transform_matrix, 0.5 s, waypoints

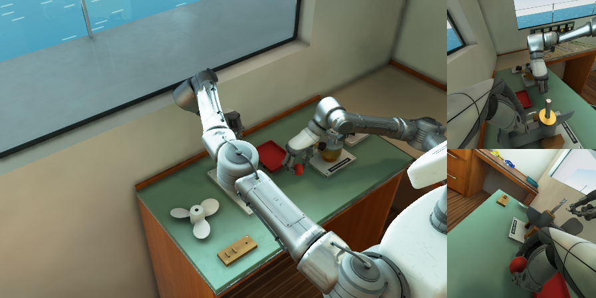R 591 -117 67, 0 -1 -100, 27 96 -1, 28, tips 15 29 134, 26 73 135, 7 73 135, -11 46 60. L 723 61 192, -41 0 -91, -8 100 3, 0, tips 18 -44 123, 20 -58 124, 7 -47 74, -11 -45 65. Camera -140 721 1123, 61 -43 -66, -59 -80 -2
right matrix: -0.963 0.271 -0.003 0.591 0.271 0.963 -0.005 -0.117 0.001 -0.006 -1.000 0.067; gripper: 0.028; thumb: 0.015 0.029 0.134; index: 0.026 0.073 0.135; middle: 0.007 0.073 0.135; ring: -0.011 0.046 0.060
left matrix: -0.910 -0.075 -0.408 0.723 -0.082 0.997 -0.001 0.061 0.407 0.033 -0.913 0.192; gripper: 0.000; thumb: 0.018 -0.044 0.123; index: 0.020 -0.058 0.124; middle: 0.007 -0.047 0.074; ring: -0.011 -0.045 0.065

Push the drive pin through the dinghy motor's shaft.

right matrix: -0.963 0.271 -0.003 0.590 0.271 0.963 -0.005 -0.117 0.001 -0.005 -1.000 0.067; gripper: 0.013; thumb: 0.010 0.045 0.130; index: 0.025 0.067 0.134; middle: 0.007 0.064 0.132
left matrix: -0.899 -0.035 -0.436 0.710 -0.032 0.999 -0.015 0.057 0.436 0.001 -0.900 0.160; thumb: 0.019 -0.049 0.121; index: 0.020 -0.053 0.122; ring: -0.011 -0.044 0.066
